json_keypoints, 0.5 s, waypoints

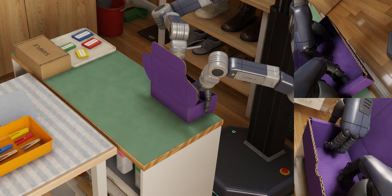R 498 17 858, 0 1 -100, 65 76 1, 27, tips 14 25 125, 24 68 127, 6 66 126, -10 40 66, -21 39 60. L 491 145 870, 0 21 -98, -4 98 21, 23, tips 15 -28 124, 23 -66 125, 7 -67 124, -10 -42 59, -21 -41 54. Base. Camera 1479 1179 1954, -47 -65 -59, -82 57 1
{"right": {"points": [497.0, 15.4, 978.2, 482.2, -1.4, 857.9, 512.9, 34.6, 858.4], "thumb": [14.2, 24.7, 124.7], "index": [24.1, 68.0, 126.5], "middle": [5.7, 65.9, 125.7], "ring": [-9.8, 40.2, 65.9], "little": [-21.4, 39.3, 59.5]}, "left": {"points": [492.1, 118.8, 987.1, 490.5, 165.7, 874.5, 492.4, 123.4, 865.2], "thumb": [15.4, -28.2, 124.1], "index": [23.2, -65.7, 124.6], "middle": [6.6, -67.3, 124.1], "ring": [-10.0, -41.9, 59.3], "little": [-21.2, -41.1, 53.6]}, "base": [0.0, 0.0, 0.000]}

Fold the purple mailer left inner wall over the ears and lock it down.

{"right": {"points": [496.8, 14.6, 968.5, 490.1, 7.2, 848.5, 503.0, 22.5, 848.5], "thumb": [17.2, 47.7, 118.3], "index": [22.5, 55.8, 122.5], "middle": [5.8, 55.6, 121.8], "ring": [-9.8, 40.2, 61.2], "little": [-20.6, 40.3, 55.1]}, "left": {"points": [493.4, 120.2, 978.6, 491.5, 161.1, 864.9, 492.7, 133.8, 858.5], "thumb": [17.2, -49.1, 117.1], "index": [22.0, -57.2, 122.2], "middle": [6.1, -57.9, 121.9], "ring": [-10.2, -42.2, 59.1], "little": [-21.6, -40.5, 54.1]}, "base": [-0.1, -0.1, 0.000]}
